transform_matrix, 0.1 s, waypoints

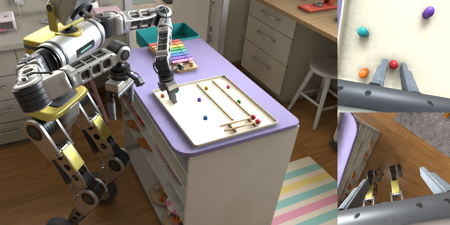R 363 -176 1018, 0 0 -100, 0 -100 0, 110. L 375 261 799, 17 19 -97, 75 -67 0, 28. Base. Camera 902 -1056 1719, -31 76 -58, 92 40 2
right matrix: 1.000 0.000 0.000 0.363 0.000 -1.000 0.001 -0.176 0.000 -0.001 -1.000 1.018; gripper: 0.110
left matrix: 0.644 0.745 0.173 0.375 0.719 -0.667 0.195 0.261 0.261 -0.001 -0.965 0.799; gripper: 0.028
base: 0.000 0.000 0.000

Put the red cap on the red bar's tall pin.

right matrix: 1.000 0.000 0.000 0.364 0.000 -1.000 0.000 -0.175 0.000 0.000 -1.000 1.018
left matrix: 0.642 0.746 0.176 0.376 0.720 -0.665 0.197 0.261 0.264 0.000 -0.965 0.801; gripper: 0.000
base: -0.001 0.000 0.000
